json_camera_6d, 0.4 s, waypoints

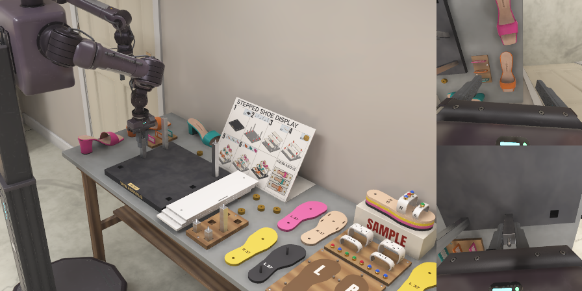R -321 -8 2143, 0 88 47, -72 33 -61, 19. L -412 -292 2298, 0 88 47, -56 -39 73, 110. Base. Camera 1106, 1 -88 -48
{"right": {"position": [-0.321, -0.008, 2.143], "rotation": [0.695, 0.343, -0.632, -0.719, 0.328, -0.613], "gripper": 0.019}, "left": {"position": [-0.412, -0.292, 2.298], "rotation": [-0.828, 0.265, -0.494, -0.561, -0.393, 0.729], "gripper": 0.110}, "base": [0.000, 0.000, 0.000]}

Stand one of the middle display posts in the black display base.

{"right": {"position": [-0.320, -0.004, 2.145], "rotation": [0.695, 0.344, -0.632, -0.719, 0.327, -0.613], "gripper": 0.000}, "left": {"position": [-0.412, -0.292, 2.295], "rotation": [-0.828, 0.266, -0.494, -0.561, -0.393, 0.728], "gripper": 0.110}, "base": [0.000, 0.000, 0.000]}
